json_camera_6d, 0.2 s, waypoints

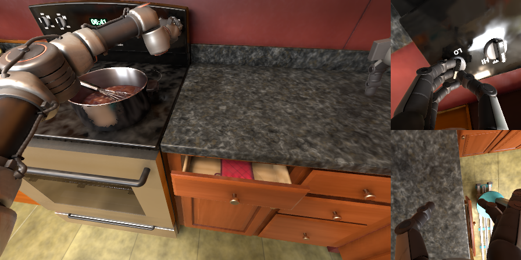R 402 -60 358, 26 74 62, -18 67 -72, 86, tips 0 -53 145, 23 103 129, 0 51 146, -23 103 129. L -98 -457 738, 14 -68 72, -86 -44 -25, 5, tips 0 11 144, 23 -9 147, 0 -12 147, -23 2 142. Base. Camera 374, 0 -73 -68
{"right": {"position": [0.402, -0.060, 0.358], "rotation": [0.949, -0.076, -0.307, -0.181, 0.665, -0.724], "gripper": 0.086, "thumb": [0.000, -0.053, 0.145], "index": [0.023, 0.103, 0.129], "middle": [0.000, 0.051, 0.146], "ring": [-0.023, 0.103, 0.129]}, "left": {"position": [-0.098, -0.457, 0.738], "rotation": [-0.490, 0.586, 0.645, -0.861, -0.442, -0.253], "gripper": 0.005, "thumb": [0.000, 0.011, 0.144], "index": [0.023, -0.009, 0.147], "middle": [0.000, -0.012, 0.147], "ring": [-0.023, 0.002, 0.142]}, "base": [0.000, 0.000, 0.000]}

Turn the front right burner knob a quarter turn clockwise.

{"right": {"position": [0.402, -0.060, 0.358], "rotation": [0.949, -0.075, -0.307, -0.181, 0.666, -0.724], "gripper": 0.086, "thumb": [0.000, -0.053, 0.145], "index": [0.023, 0.102, 0.129], "middle": [0.000, 0.051, 0.147], "ring": [-0.023, 0.102, 0.129]}, "left": {"position": [-0.097, -0.456, 0.738], "rotation": [-0.627, 0.509, 0.590, -0.768, -0.529, -0.360], "gripper": 0.000, "thumb": [0.000, -0.008, 0.135], "index": [0.023, 0.003, 0.141], "middle": [0.000, 0.003, 0.141], "ring": [-0.023, 0.002, 0.142]}, "base": [0.000, 0.000, 0.000]}
